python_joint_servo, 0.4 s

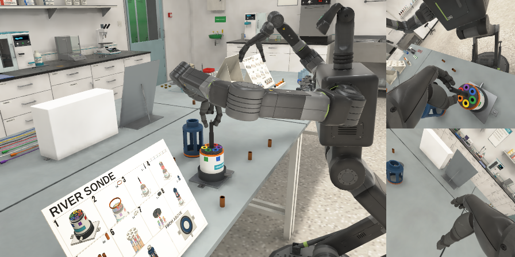R joints 110 82 -59 105 -90 101 -158, 382 -440 386, 0 0 -100, 100 0 0, 96, tips 15 -12 123, 21 106 124, 4 106 125, -13 107 122, -28 104 102. L joints 105 33 -92 74 135 -95 -88, 469 134 230, 1 0 -100, 68 73 0, 24, tips 16 -27 125, 24 -67 126, 7 -67 125, -10 -40 64, -22 -40 56. Torso joints 262. Base. Camera 199 1235 626, 28 -90 -34, -96 -28 -3
right.servo_j([1.916, 1.437, -1.026, 1.830, -1.568, 1.758, -2.762])
right.gripper.move(0.096)
right.move_thumb(0.015, -0.012, 0.123)
right.move_index(0.021, 0.106, 0.124)
right.move_middle(0.004, 0.106, 0.125)
right.move_ring(-0.013, 0.107, 0.122)
right.move_little(-0.028, 0.104, 0.102)
left.servo_j([1.824, 0.578, -1.610, 1.293, 2.351, -1.664, -1.538])
left.gripper.move(0.024)
left.move_thumb(0.016, -0.027, 0.125)
left.move_index(0.024, -0.067, 0.126)
left.move_middle(0.007, -0.067, 0.125)
left.move_ring(-0.010, -0.040, 0.064)
left.move_little(-0.022, -0.040, 0.056)
torso.move(0.262)
base.move(0.000, 0.000, 0.000)

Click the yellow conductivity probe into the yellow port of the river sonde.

right.servo_j([1.916, 1.438, -1.026, 1.829, -1.568, 1.757, -2.763])
left.servo_j([1.857, 0.565, -1.583, 1.267, 2.367, -1.710, -1.512])
left.move_ring(-0.010, -0.040, 0.066)
left.move_little(-0.022, -0.039, 0.059)
